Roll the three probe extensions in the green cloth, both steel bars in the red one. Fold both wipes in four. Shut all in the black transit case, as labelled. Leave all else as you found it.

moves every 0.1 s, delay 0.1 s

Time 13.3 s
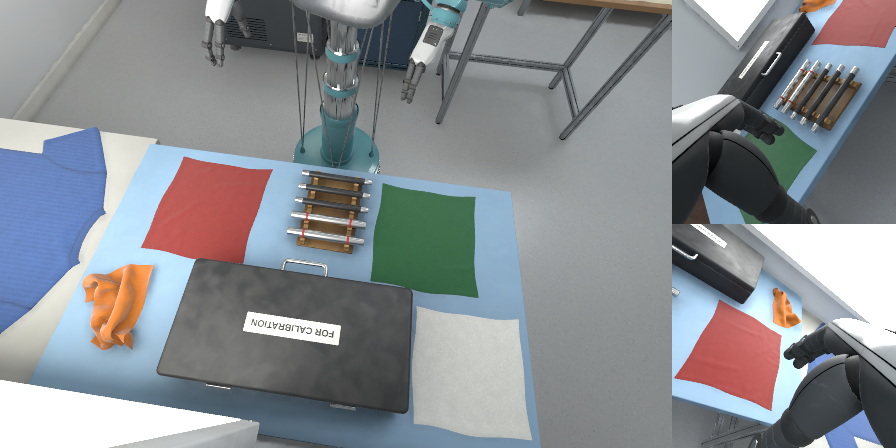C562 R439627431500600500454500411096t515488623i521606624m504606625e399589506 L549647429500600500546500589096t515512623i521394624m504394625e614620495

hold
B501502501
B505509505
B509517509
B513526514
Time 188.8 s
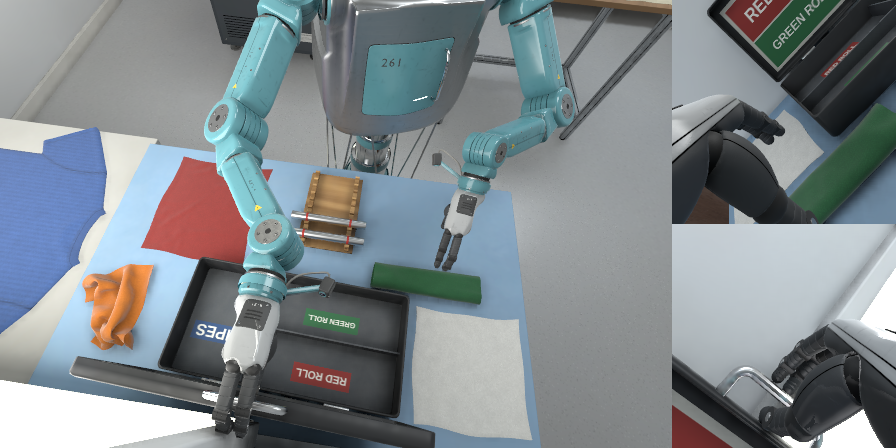C562 R470618246485555418489417446026t515527624i521568625m504566625e451624364 L561674329494598479528522594096t515512623i521395625m504394625e628646405

Rt503483502
Rm499534504
hold
hold
Rt503483501m499534504
hold
Rt503483501
Rm499535503
Rt503482501
hold
hold
Rt504482501m499536503
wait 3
Rt504481502m499537503
hold
hold
Rm498537503
hold
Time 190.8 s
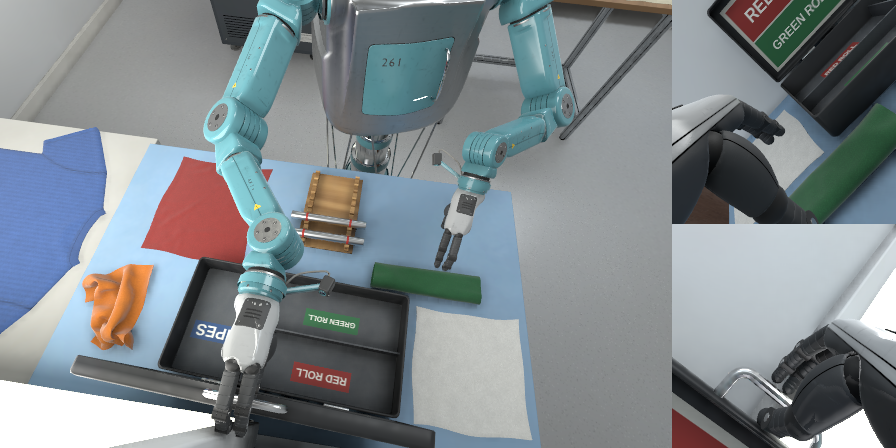C562 R470618246485556418489417445028t515525624i521568625m504567625e451624364 L561674329494598479528522594096t515512623i521395625m504394625e628646405

hold
Rm499538503
hold
Rm499538502
Rt505483500
hold
R498511490
R498509492
R499506494
R500502497
R500501502t501497501i500498500m500510503
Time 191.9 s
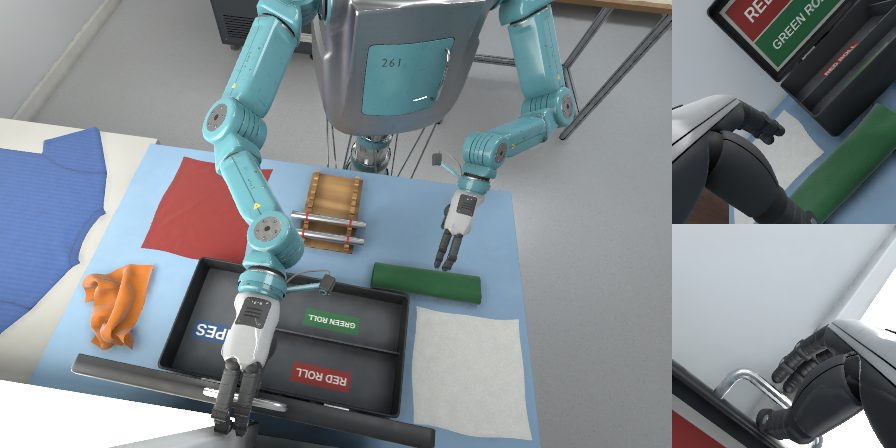C562 R470617247485556419489417445032t516522624i521568625m504570625e450624364 L561674329494598479528521594096t515512623i521395625m504394625e628646405

R501501507t499509499i500495499m500497500
R501502511t499517497i499492498m500490497
R502500516t500520495i499491497m500487496
R503498518502500500500t500512497i500495499m500493498
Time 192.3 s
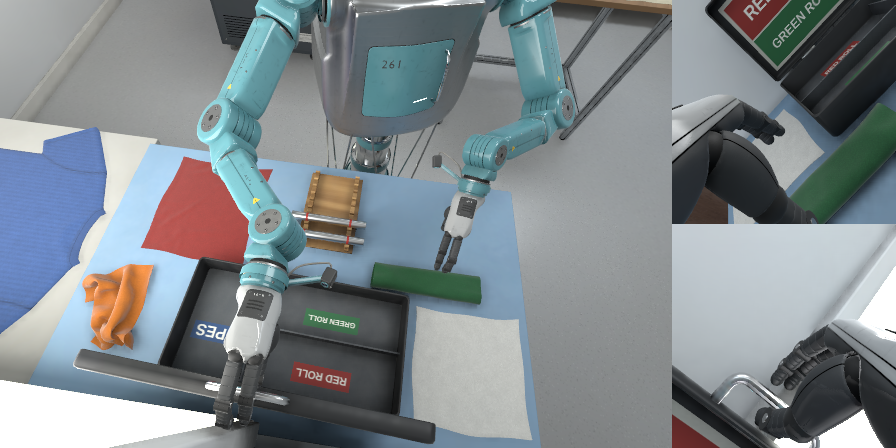C562 R471617250485557419489418444021t517529623i521562624m504568625e446625366 L561674328494598480528521594096t515512623i521395625m504394625e628646405

R504496518504499500500t499504499i500502501m500499500
R506494517505498499500t499495501i500510502m500505501
R506494517505499499500t499493501i500511502m500507502
R506495517506499499500t499496500i500509501m500506501e490493503
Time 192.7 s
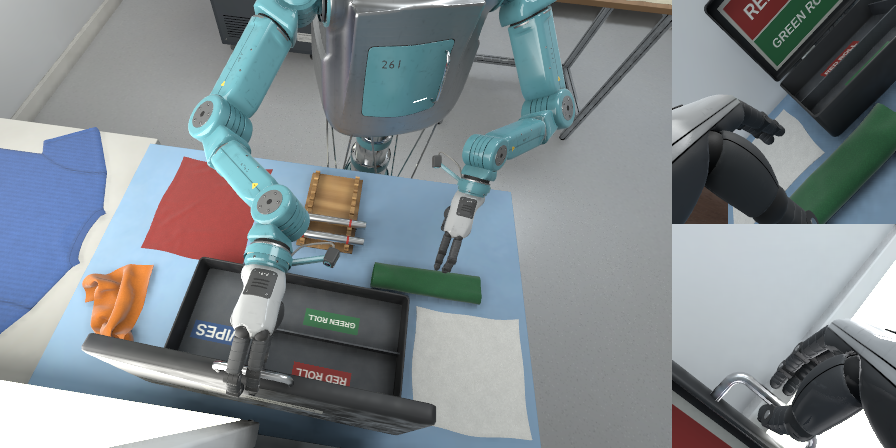C562 R472616257487562422489421439028t515524624i521565624m504567624e441625369 L561674328494598480528521594096t515512623i521395625m504394625e628646405

R506497517506498499500e489492503
R506498515506499499500t500500499
R505499513505499499500
R504499510504499499500t500500501
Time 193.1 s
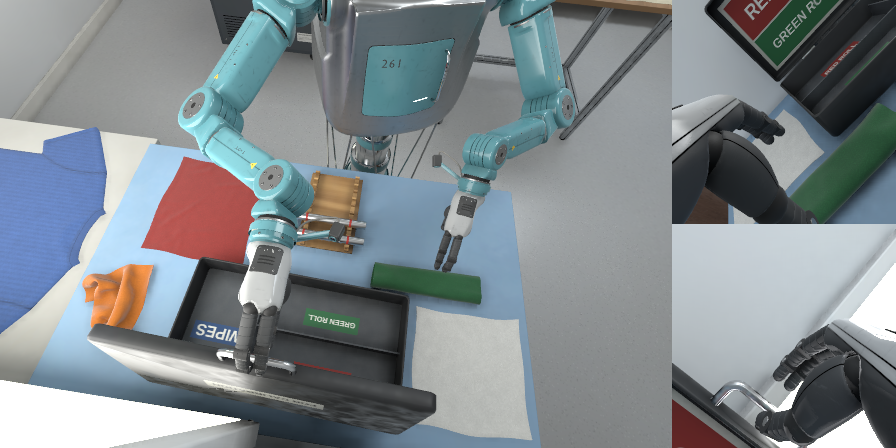C562 R475614264489568427489426433035t515521624i521572625m504572625e438622370 L561674328494598480528521594096t515512623i521395625m504394625e628646405

R502500508504499500500
R502500505t500501500
R501500502
hold
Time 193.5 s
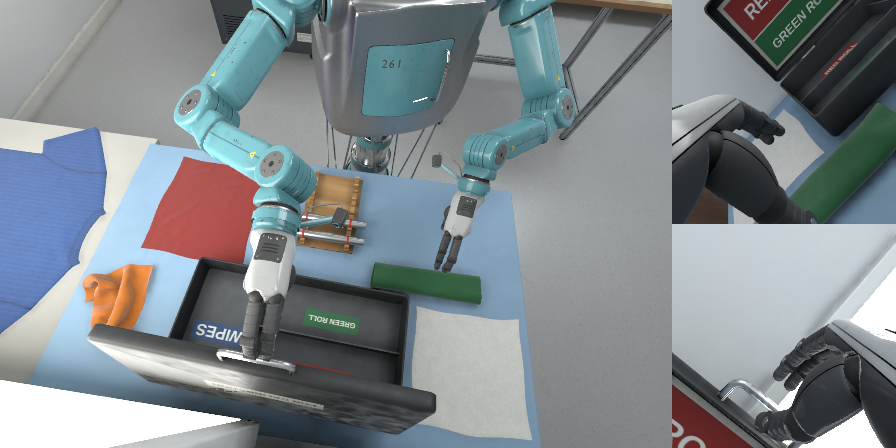C562 R476614267490570430490429430035t515522625i521572625m504572625e437622370 L561674328494598480528521594096t515512623i521395625m504394625e628646405

hold
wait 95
R500502502
R500505505
R500508508
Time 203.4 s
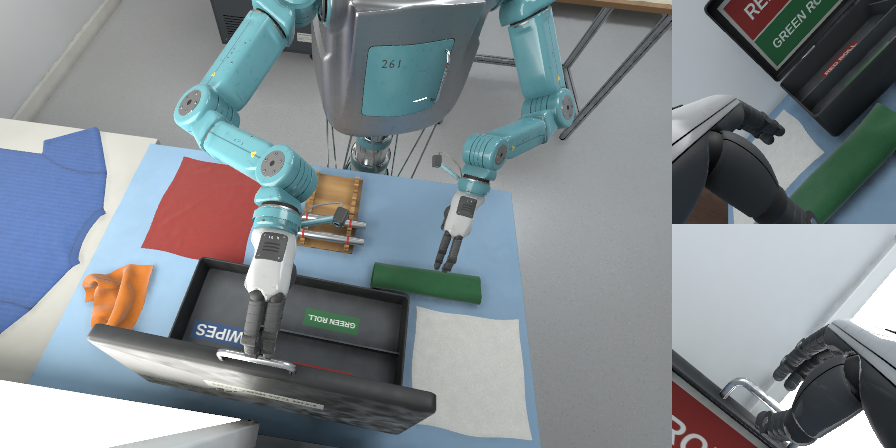C562 R476615268490571430490429430035t515522624i521572625m504572625e436622371 L561674328494598480528521594096t515512623i521395625m504394625e628646405

R501510509
R501513511
R500515511
R500518509
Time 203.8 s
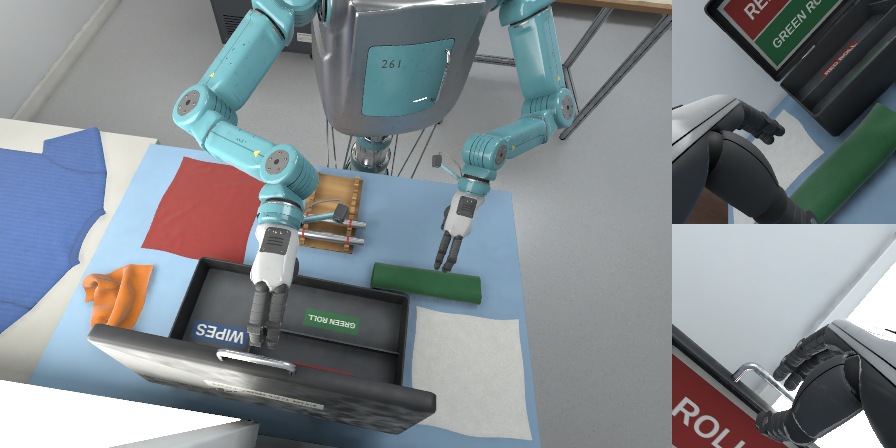C562 R477620273490570430490429430035t515522624i521572625m504572625e434625374 L561674328494598480528521594096t515512623i521395625m504394625e628646405

R500520507
R500520504
R500520502
R500520500e500505503
